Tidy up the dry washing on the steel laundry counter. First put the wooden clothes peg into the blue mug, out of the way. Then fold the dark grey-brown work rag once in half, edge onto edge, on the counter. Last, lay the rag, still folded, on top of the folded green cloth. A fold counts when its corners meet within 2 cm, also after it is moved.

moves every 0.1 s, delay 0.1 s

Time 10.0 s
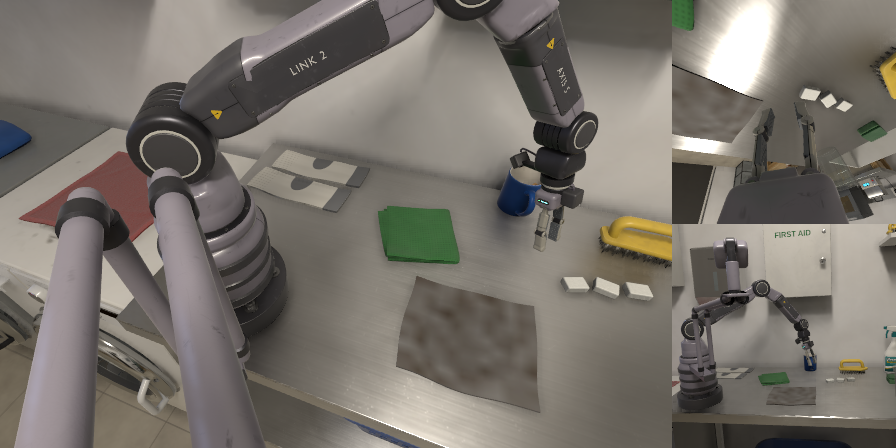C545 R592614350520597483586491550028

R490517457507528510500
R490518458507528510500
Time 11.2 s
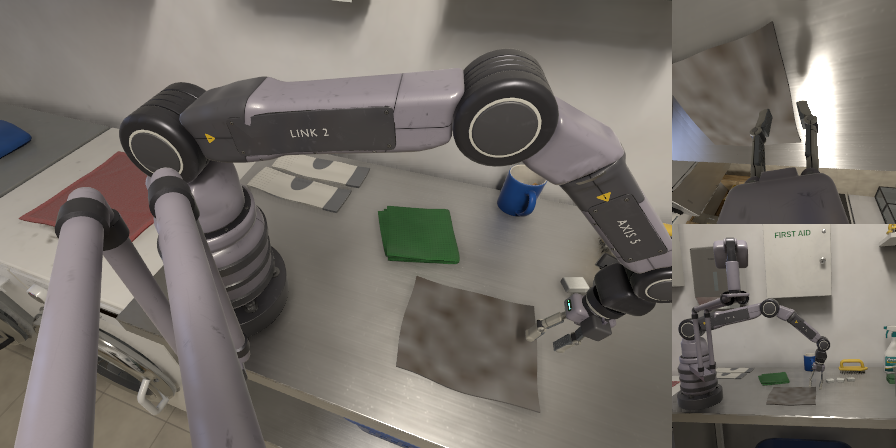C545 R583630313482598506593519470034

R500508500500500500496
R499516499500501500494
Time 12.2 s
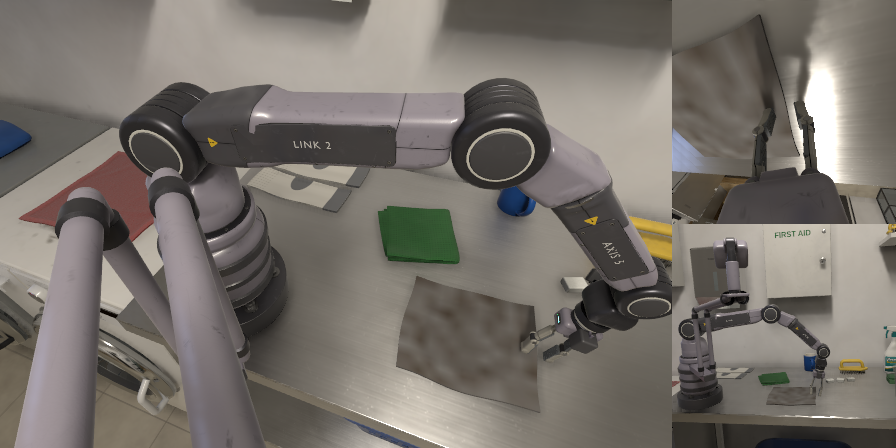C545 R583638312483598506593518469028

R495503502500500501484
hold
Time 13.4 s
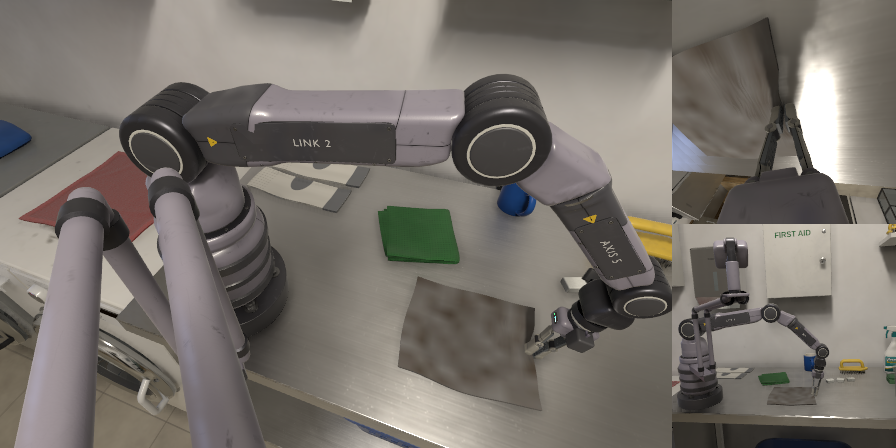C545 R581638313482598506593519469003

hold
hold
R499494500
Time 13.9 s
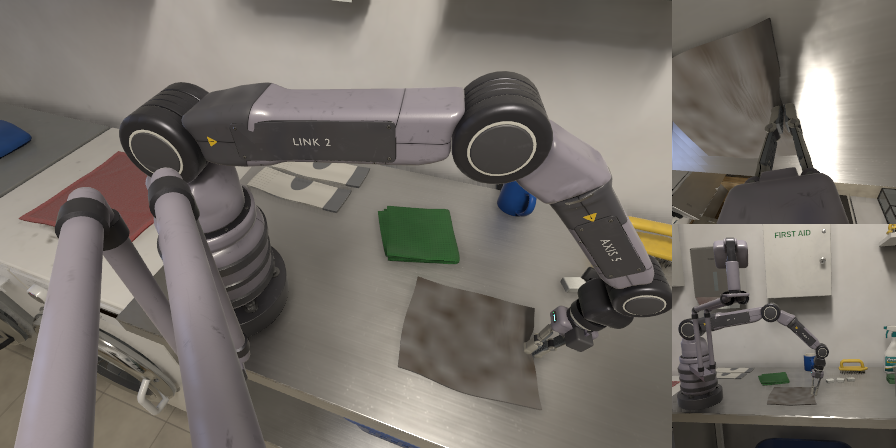C545 R581637313482598506593519469003

R499488501500500498500
hold
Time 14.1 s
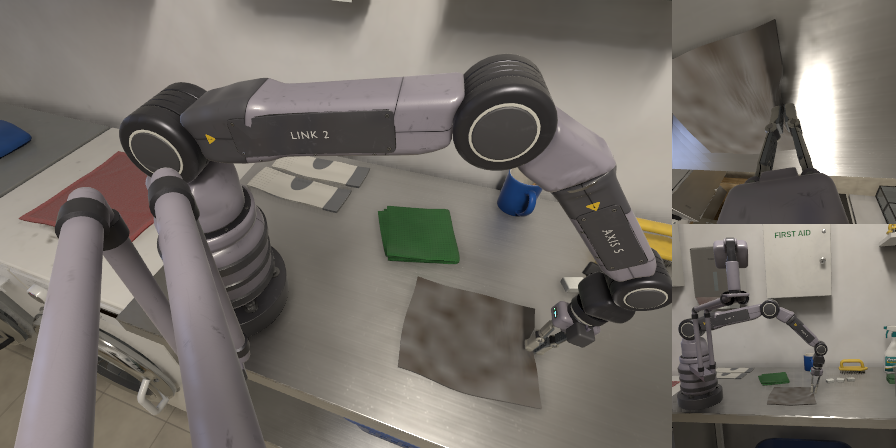C545 R581634313484599505593517469003

R500498500
hold
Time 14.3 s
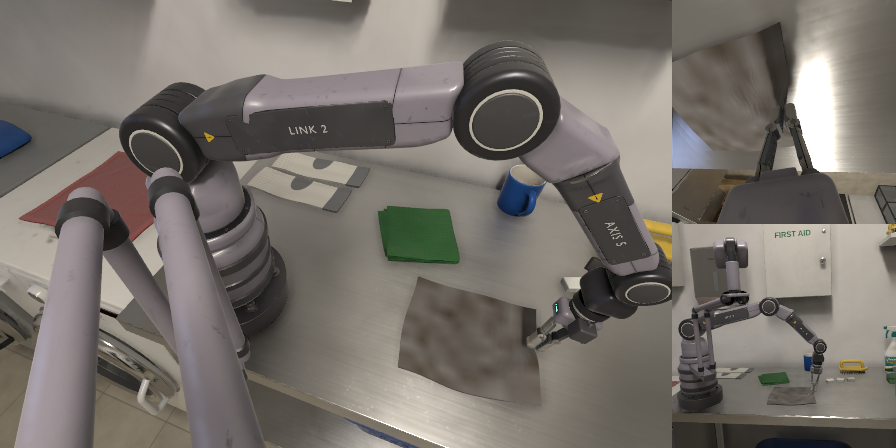C545 R581632313485599505594516469003

hold
R495493501499500500500
R489486503499500499500
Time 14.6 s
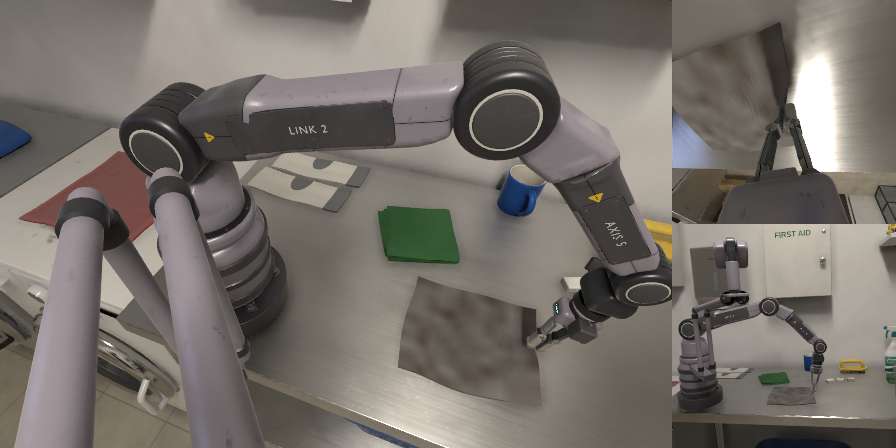C545 R581632313485599505594516469003

R485483505
R482483506500499499500
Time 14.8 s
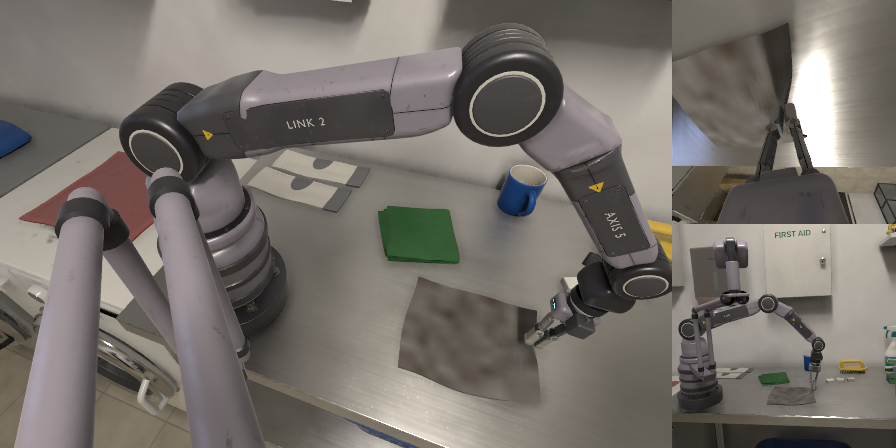C545 R578629314486599504594515468003

R482487505
R486491504500499500500
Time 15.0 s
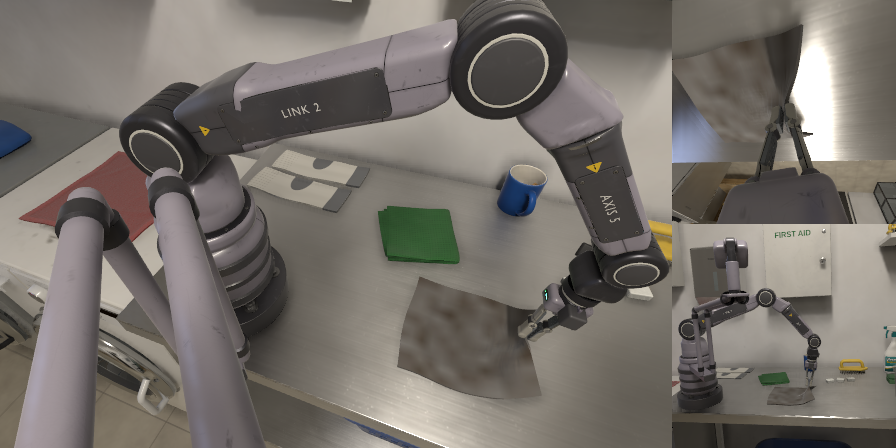C545 R574626315487599504594514469003

R492496502
R497499501
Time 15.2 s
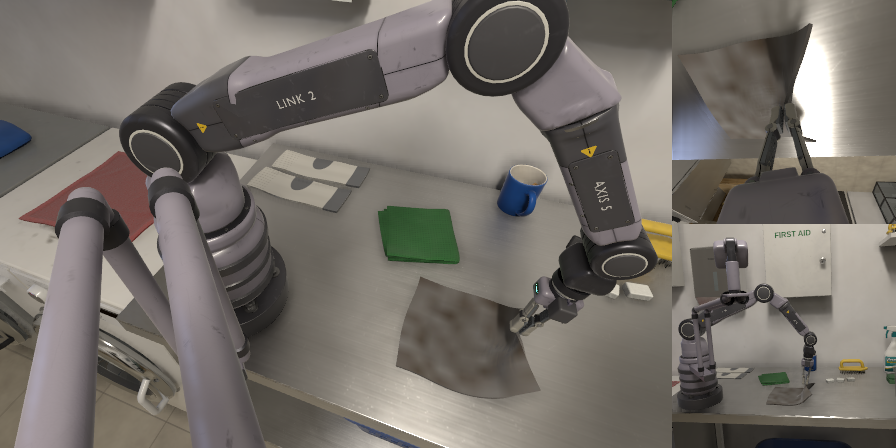C545 R571623316487599504594514470003

hold
hold
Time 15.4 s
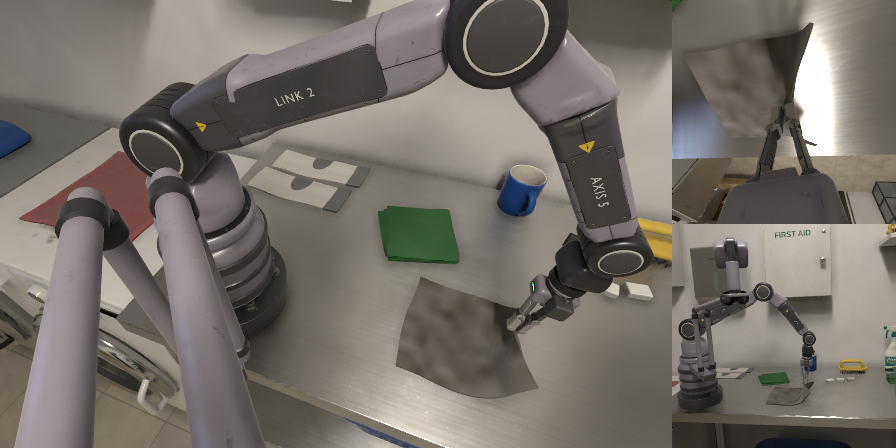C545 R570623316487599504594514470003

R491497503500499501500
R480494506500498501500
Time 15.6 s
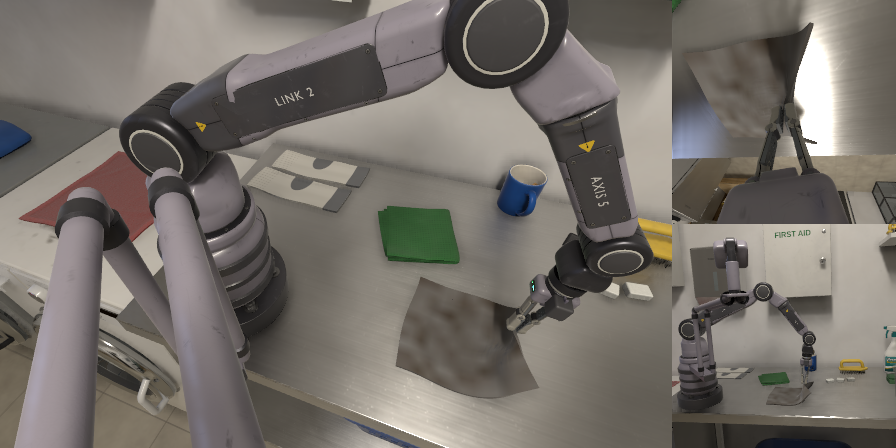C545 R570623316487599504594514470003

R473493508500497501500
R468495509501497502500
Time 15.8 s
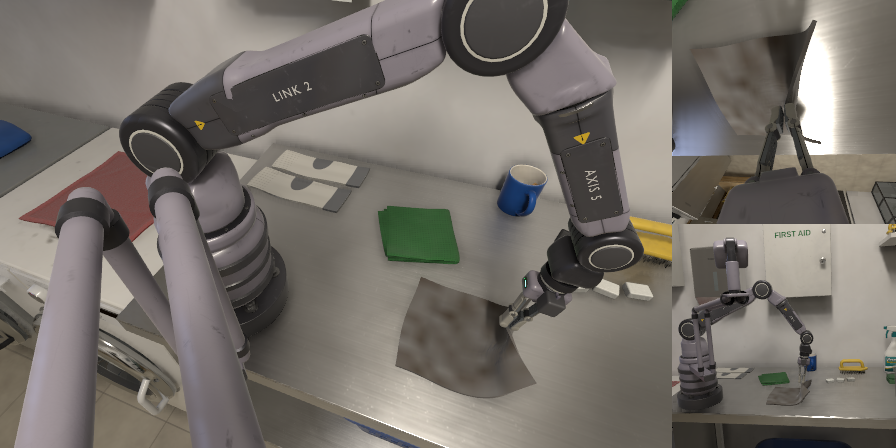C545 R566622317486599504595515471003

R466497510501497502500
R466500510500497501500
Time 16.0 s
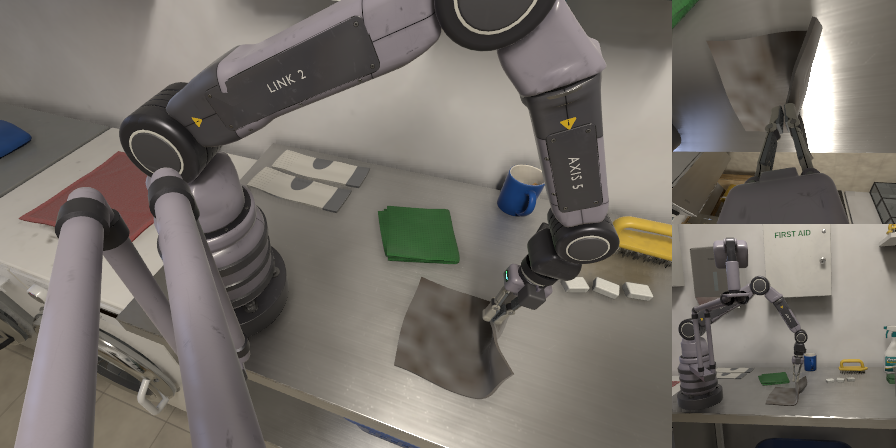C545 R559621320485599504595516474003

R468506509500498502500
R470511508500499502500
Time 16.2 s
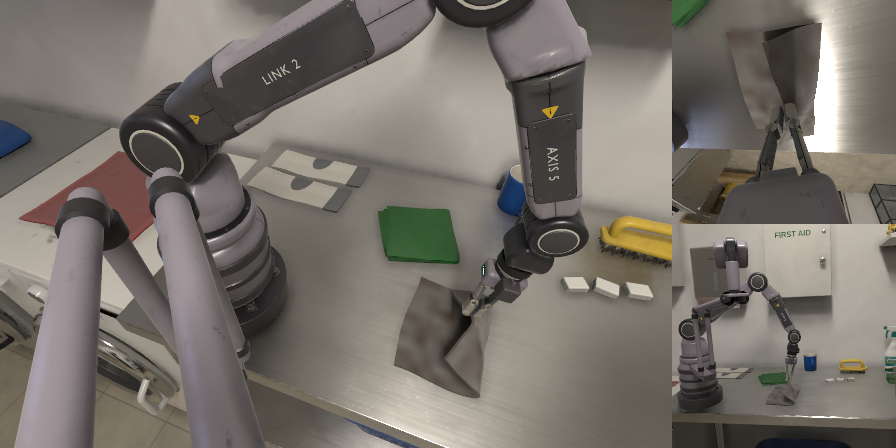C545 R552621322484599504596517476003

R472515508500499502500
R474517508501500502500
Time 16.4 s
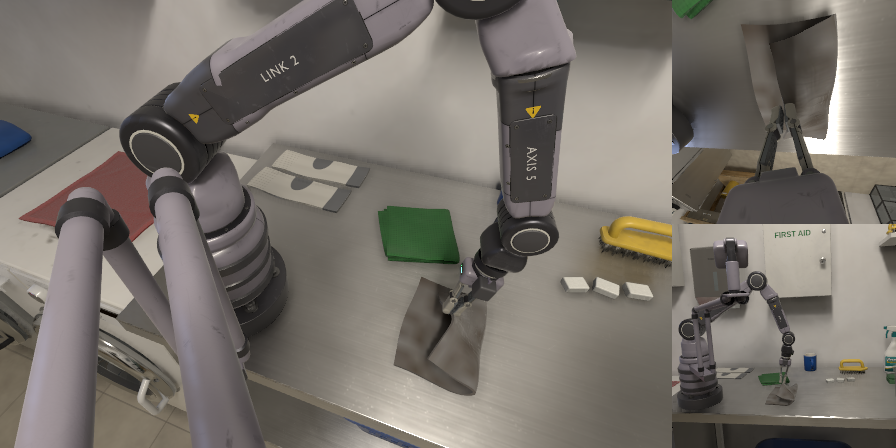C545 R545623324482598504596518477003

R477518508501500502500
R480517507
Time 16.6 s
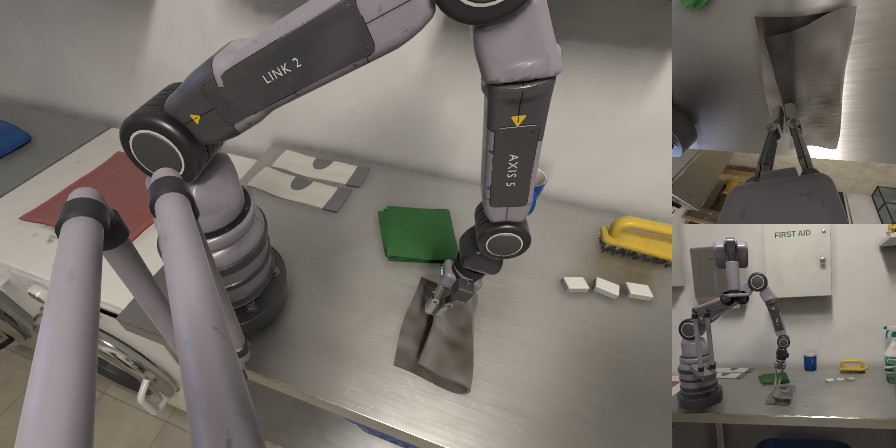C545 R539627326481598504595520477003

R483516506
R486513504
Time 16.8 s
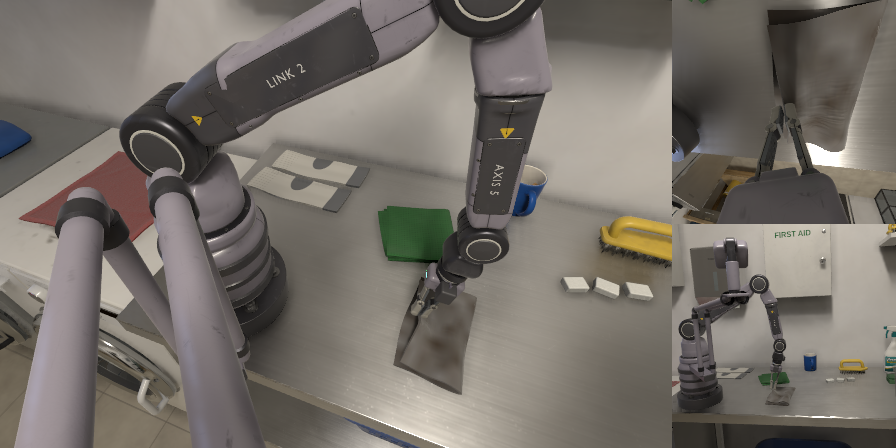C545 R535631327480598505595521477003

R492507502
R498502501
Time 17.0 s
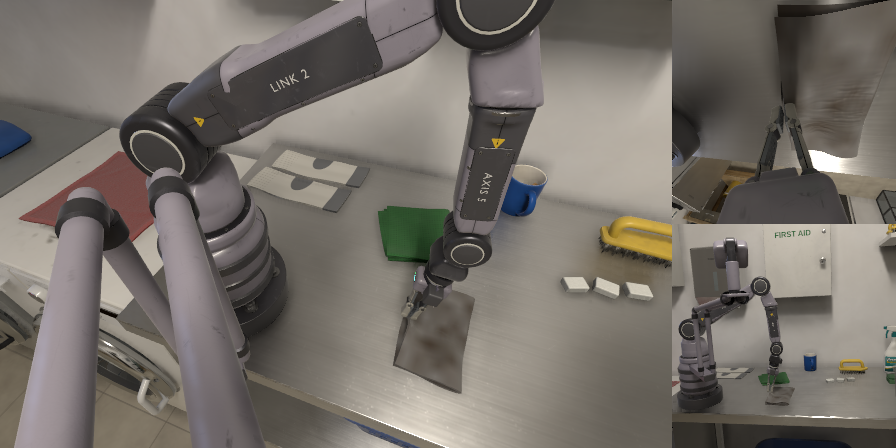C545 R531634328480598505595520477003

hold
R500500500
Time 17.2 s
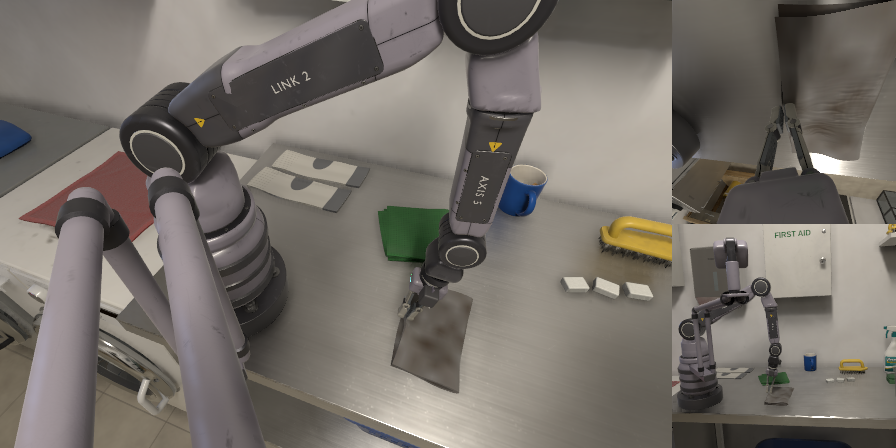C545 R531634329480598505595521477003

R500500500500500500509
R500499500
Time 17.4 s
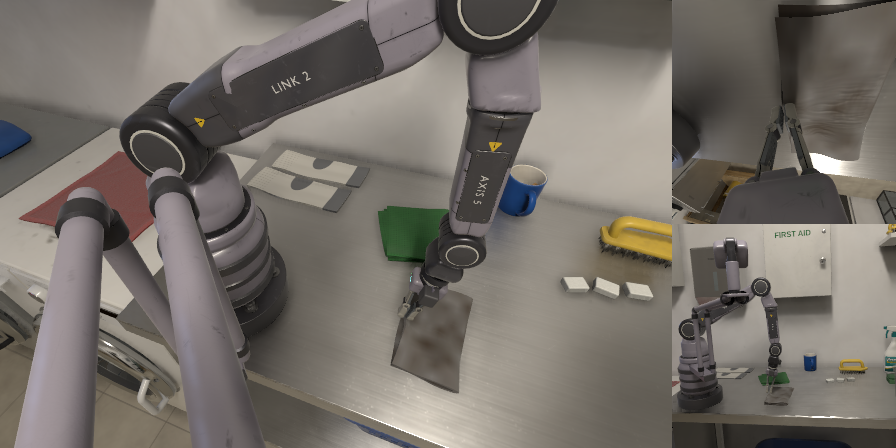C545 R531634329480598505595521477003

R500498500500500500522
R500496500
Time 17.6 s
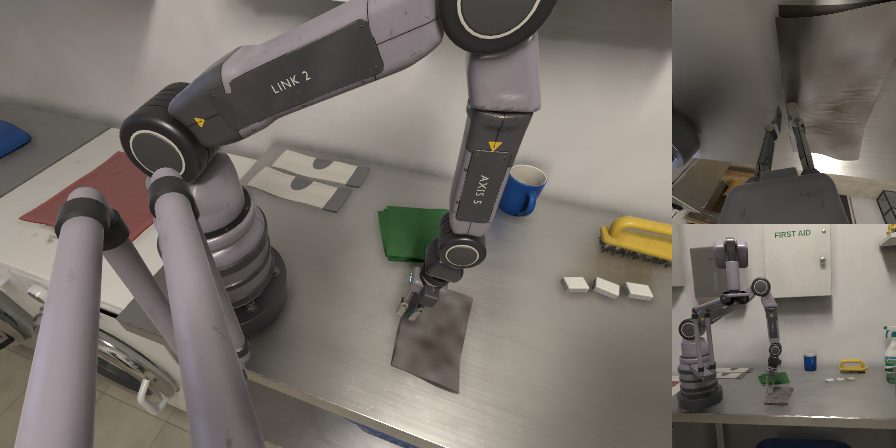C545 R531634329480598505595521477013

R500494500500500500515
R501489500
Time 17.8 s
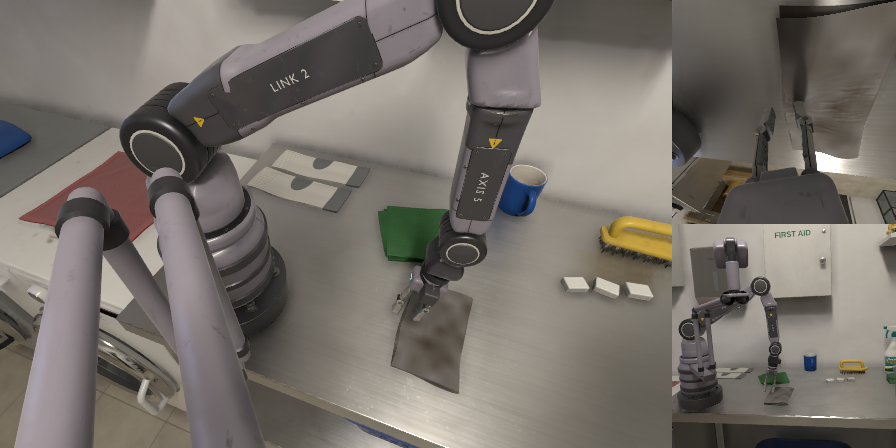C545 R531633329480598505595520477029

R502485501500502500500
R504487504498509499500
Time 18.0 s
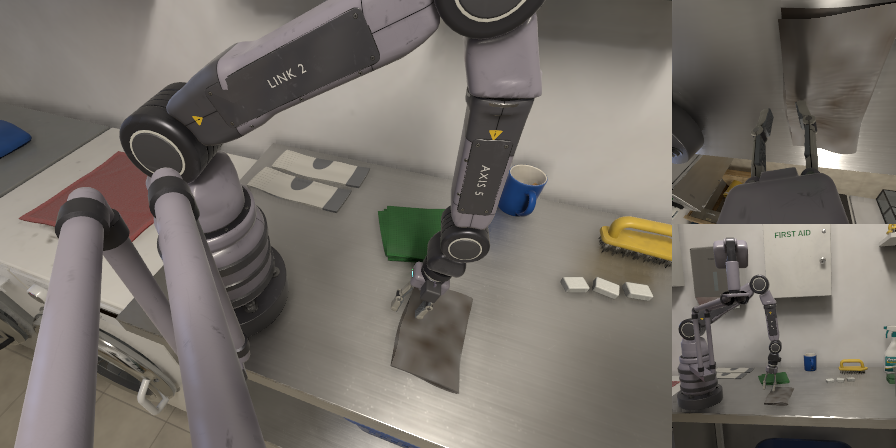C545 R531630329480598505595520477031

R507493506496518498500
R509498507494524497500
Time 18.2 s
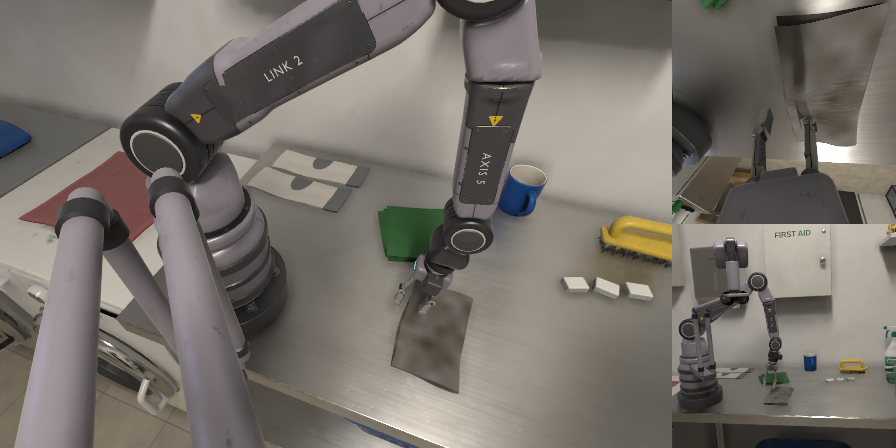C545 R532628330482598505593519468031

R511500508493528497503
R511501509494529497500
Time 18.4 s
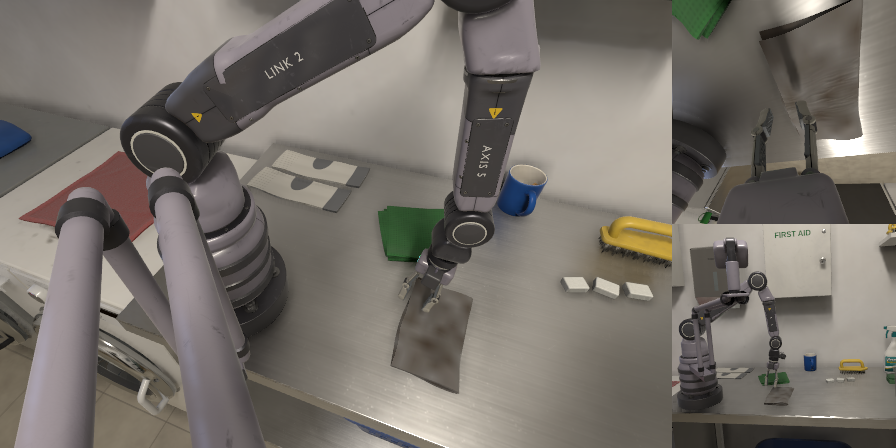C545 R534628331485599503585515449031

R511502509494529496504
R512502509493529496500
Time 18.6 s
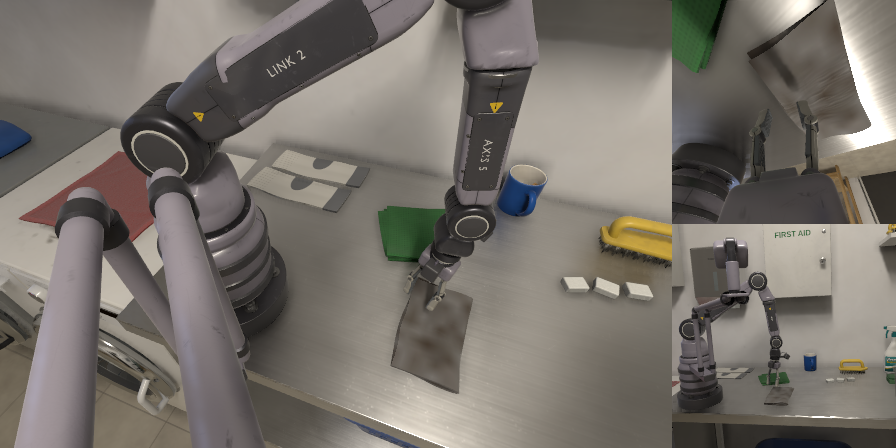C545 R537628333488599502572510431035

R512502509493529497500
R511502509494529497500
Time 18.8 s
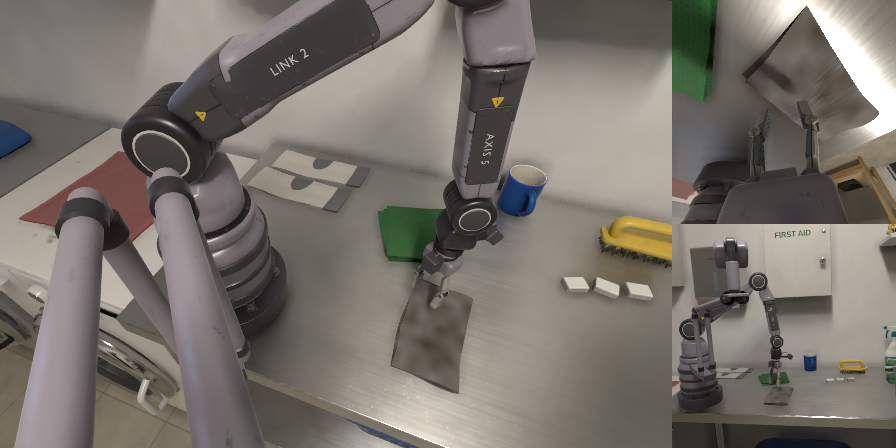C545 R540628335491600498555504417035

R511502509494529497500
R512502509493529496500
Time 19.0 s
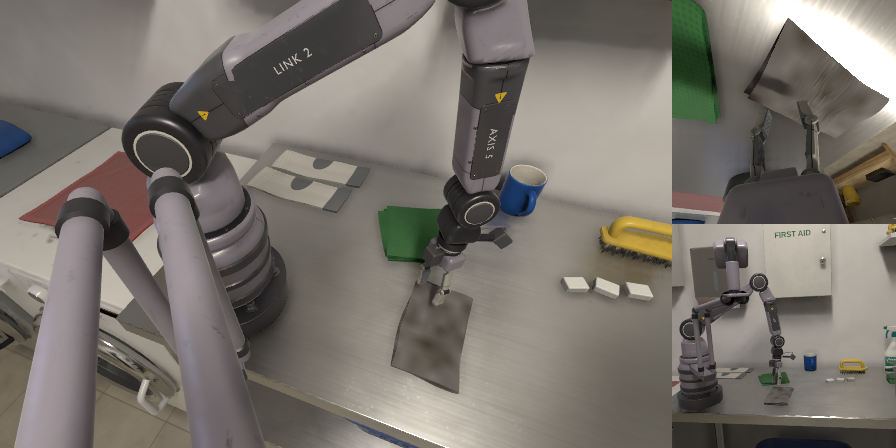C545 R542629337492600496536499407035

R511502509493529496503
R511502509494529496500
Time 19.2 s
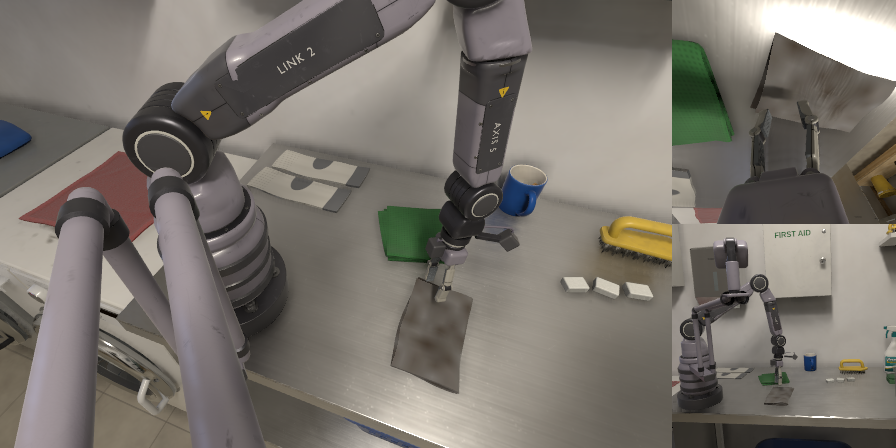C545 R545629339494599492515493401035

R511502509494530497500
R511501508494528497500
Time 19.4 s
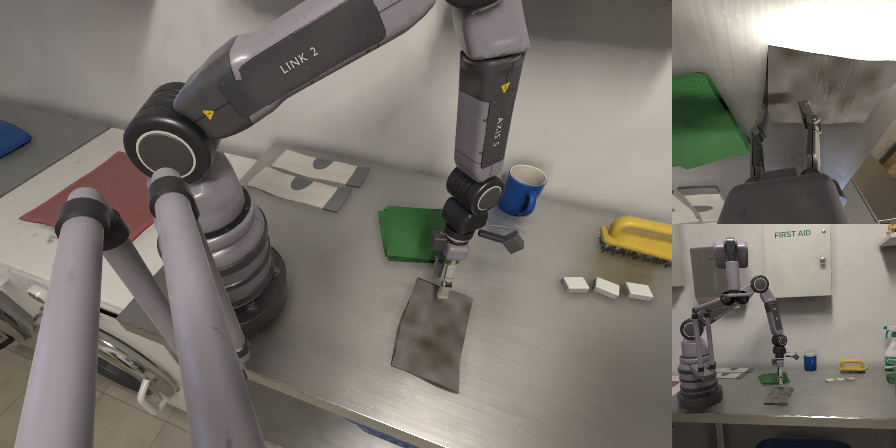C545 R547630341494599489493488401038

R509501507494524497500
R505501505496515498500
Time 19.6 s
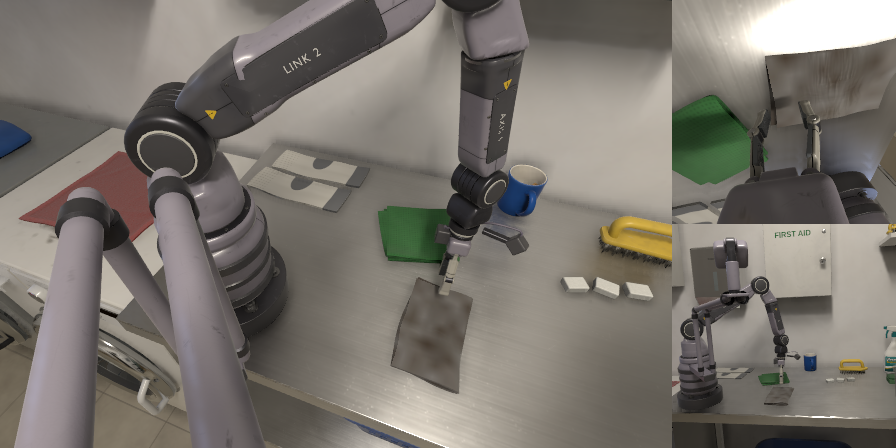C545 R550630343494599485473484405039

hold
R500500500
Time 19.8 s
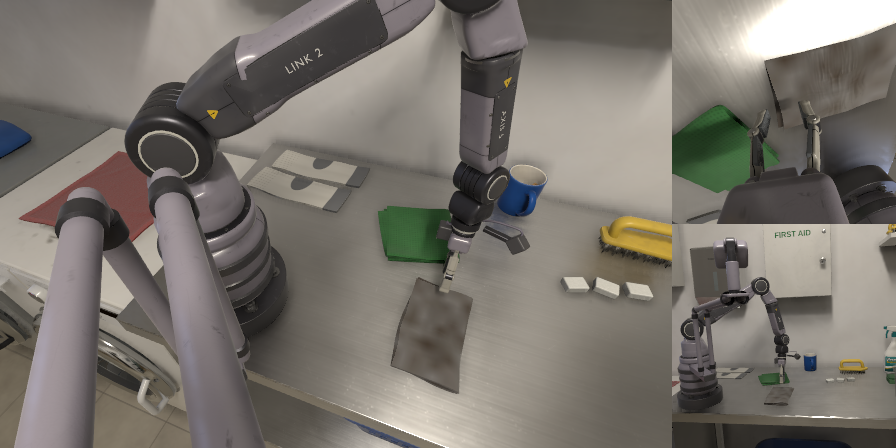C545 R550630344494598483464482408039

hold
R500501500500500500497
R501507501
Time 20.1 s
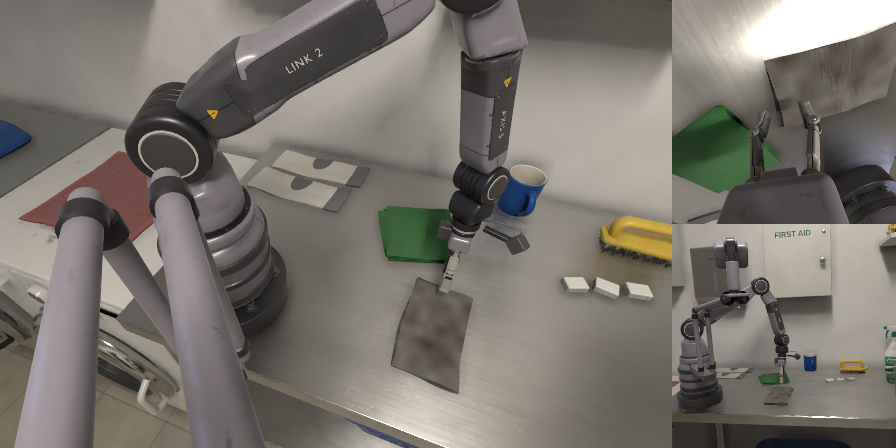C545 R550630344494598483464482408039

R502514501501500500497
R502515501
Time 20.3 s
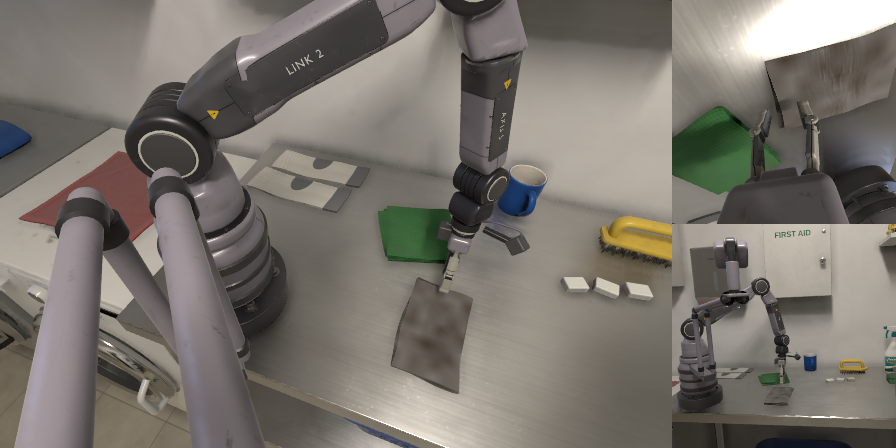C545 R551631344494598483464482408036

R501513500
R500511500
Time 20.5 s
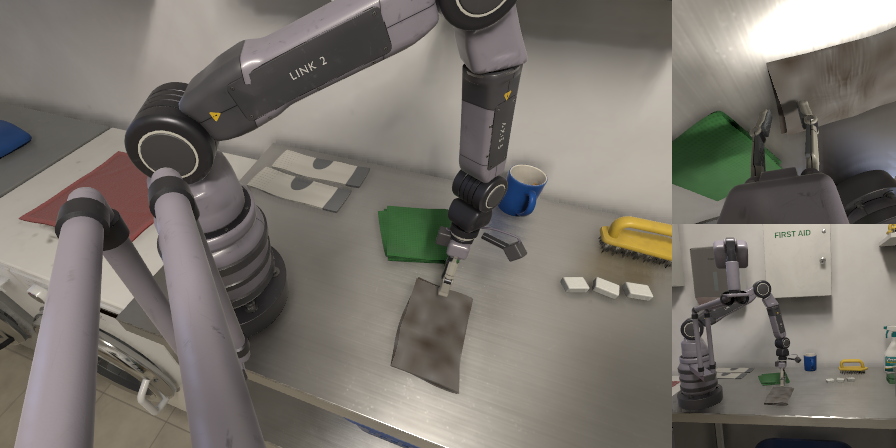C545 R551635344494599484464483408034

R500509500500500500493
R500505499
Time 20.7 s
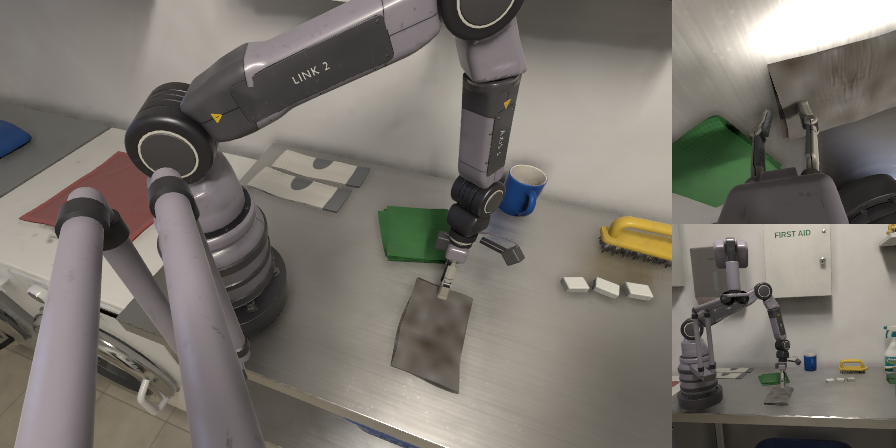C545 R551637344494599484464483408034

R499504497500500500488
R498504495
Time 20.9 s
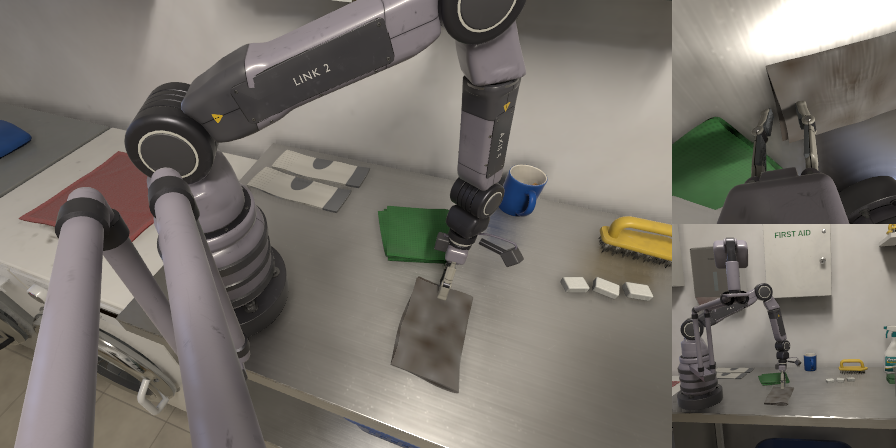C545 R551638344494599484464483408028

R498504495500500501490
R498504496500500500490
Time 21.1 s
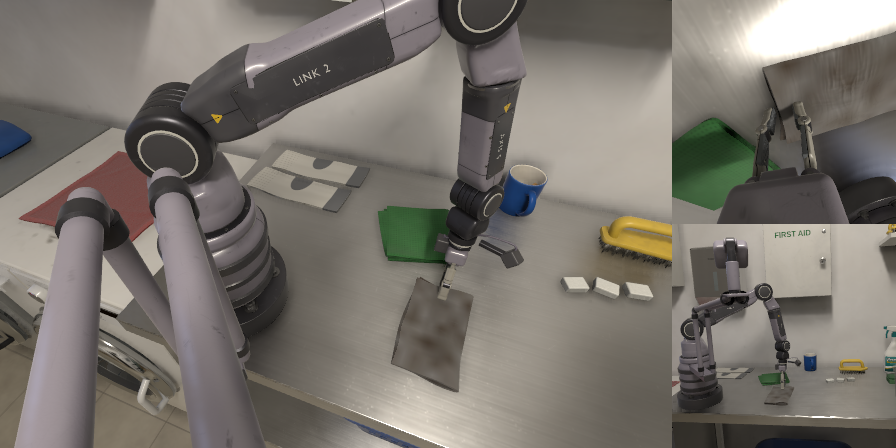C545 R551638344494599484464483408021

R498504496500500500490
R497505495
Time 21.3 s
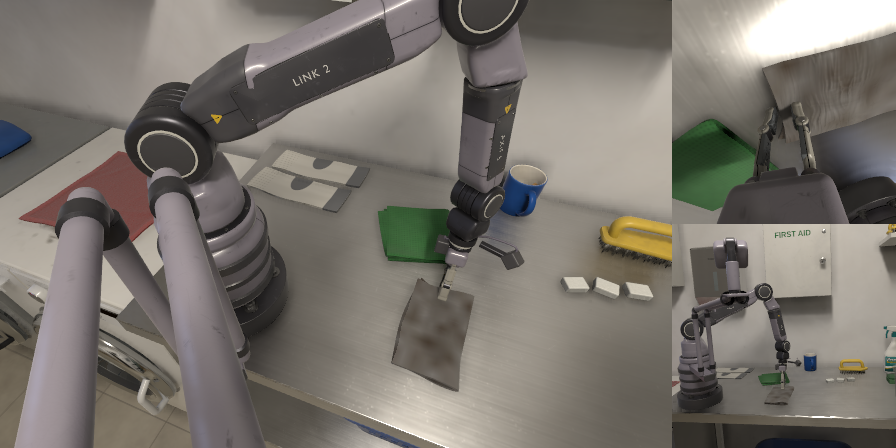C545 R551638343494599484464483408017

R497506495500500500493
R497506495500500500493
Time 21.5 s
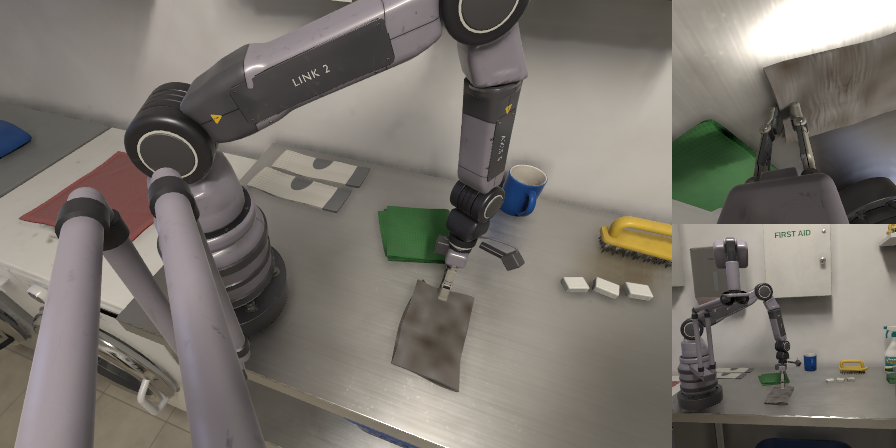C545 R551638342494599484464483408014

R497506495500500501493
hold
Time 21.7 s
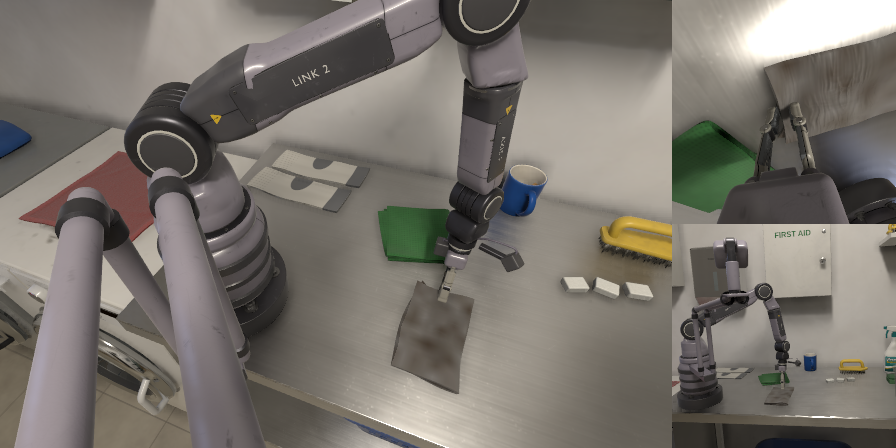C545 R550638341494599484464483408014

R498505498
R498503499
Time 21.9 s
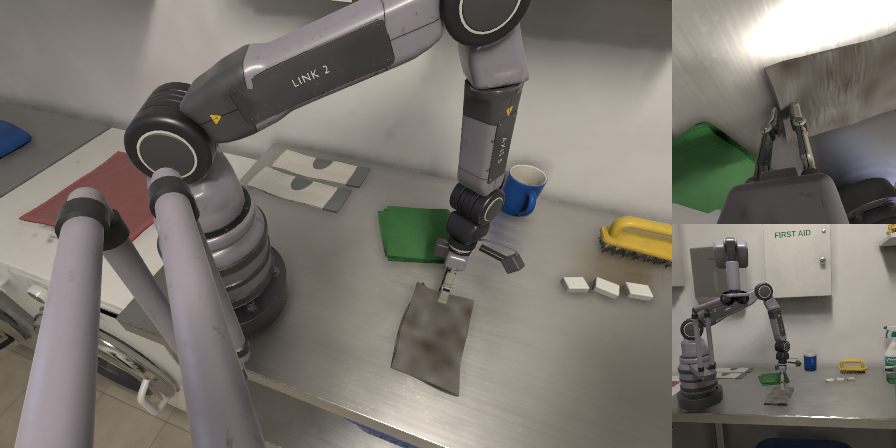C545 R550638341494598484464482408013

R498500499
R498493499
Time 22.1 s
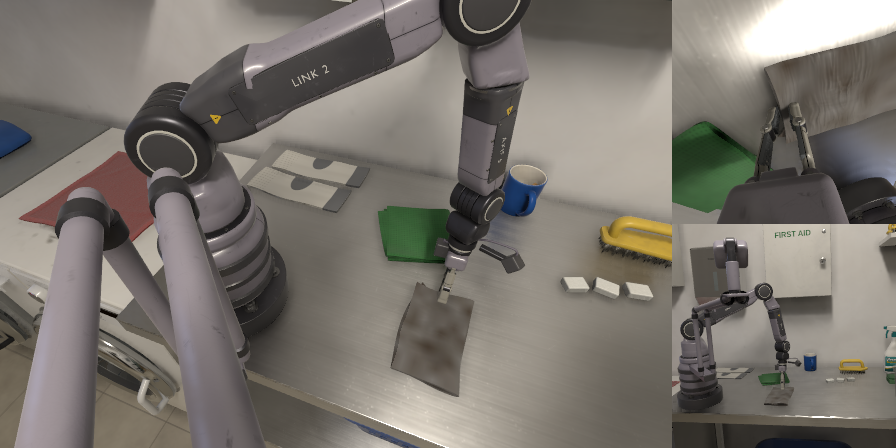C545 R550637341494598484464482408012

R498487499501501500495
R499484499
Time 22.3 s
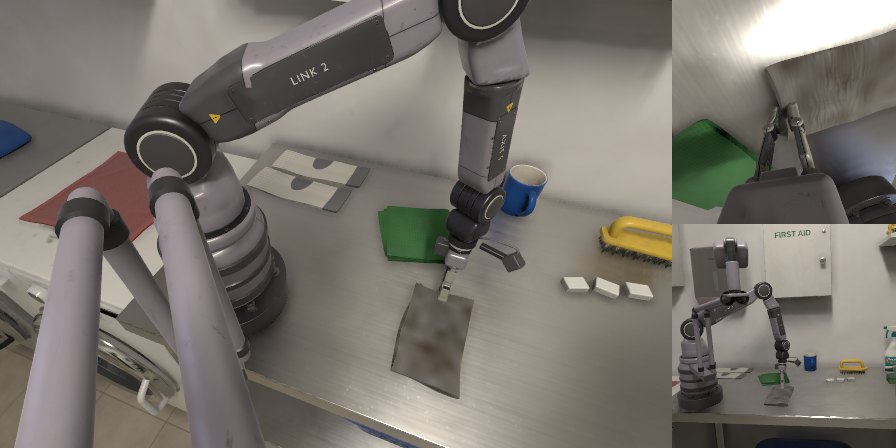C545 R550636341494598484465482408007

R500484499500500500500
R500490500
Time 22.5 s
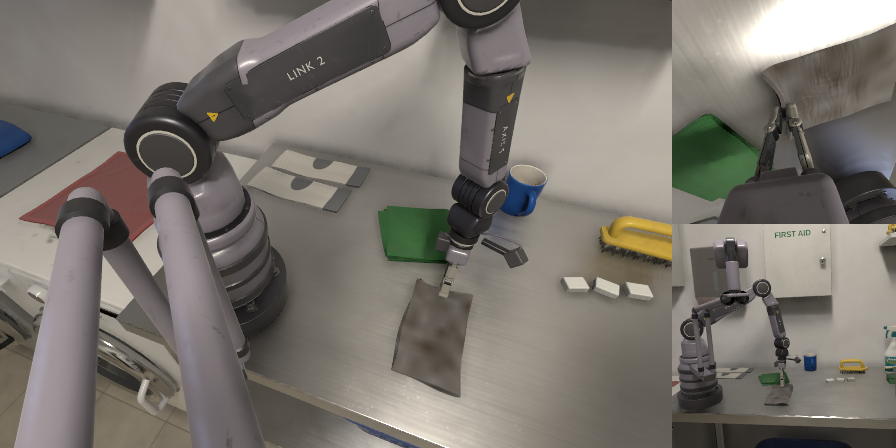C545 R550632341494599484464483408005

hold
R500499500500500500490
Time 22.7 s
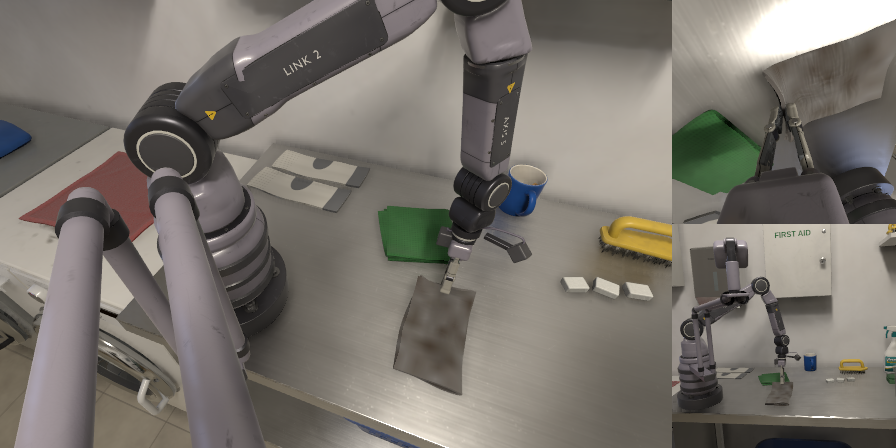C545 R550630340494599484464483408005

hold
hold
